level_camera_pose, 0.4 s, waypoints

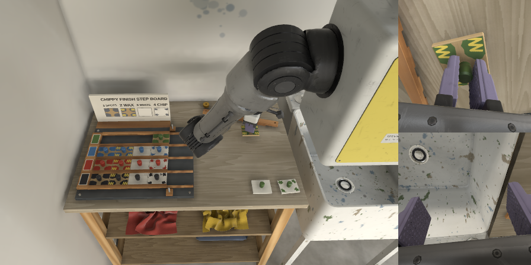R 565 715 643, -13 99 -2, -95 -13 -27, 94. L 215 857 813, 0 100 0, -40 0 -92, 16. Base. Camera 1743, 0 74 67, 100 0 0
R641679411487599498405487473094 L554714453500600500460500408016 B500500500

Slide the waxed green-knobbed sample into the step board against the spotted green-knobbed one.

L515713450500600500460500408000
